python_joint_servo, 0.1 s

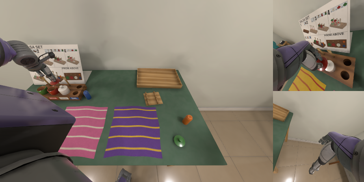R joints 79 90 -41 106 -96 71 -163, 458 -440 313, 0 0 -100, 100 0 0, 96, tips 15 -12 123, 21 106 124, 4 106 125, -13 107 122. L joints 49 117 -65 99 66 -43 88, 271 682 176, 0 -1 -100, -25 -97 1, 7, tips 15 -33 124, 23 -54 125, 7 -56 126, -10 -43 55. Torso joints 469. Base. Head 28 48. Camera 138 37 536, 59 31 -74, 47 -88 0
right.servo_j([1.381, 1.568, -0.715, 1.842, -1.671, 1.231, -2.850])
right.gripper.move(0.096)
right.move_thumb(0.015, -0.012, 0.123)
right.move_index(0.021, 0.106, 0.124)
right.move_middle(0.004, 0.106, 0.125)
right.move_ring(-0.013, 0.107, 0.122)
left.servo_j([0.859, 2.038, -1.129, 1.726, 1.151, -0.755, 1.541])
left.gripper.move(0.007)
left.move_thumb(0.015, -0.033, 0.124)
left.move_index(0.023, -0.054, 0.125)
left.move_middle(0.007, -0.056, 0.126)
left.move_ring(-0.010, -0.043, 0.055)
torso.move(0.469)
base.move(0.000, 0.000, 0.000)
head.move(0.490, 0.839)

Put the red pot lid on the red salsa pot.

right.servo_j([1.381, 1.567, -0.715, 1.842, -1.672, 1.232, -2.850])
left.servo_j([0.849, 2.005, -1.172, 1.569, 1.240, -0.694, 1.440])
left.gripper.move(0.000)
left.move_thumb(0.015, -0.043, 0.121)
left.move_index(0.023, -0.050, 0.124)
left.move_middle(0.006, -0.049, 0.123)
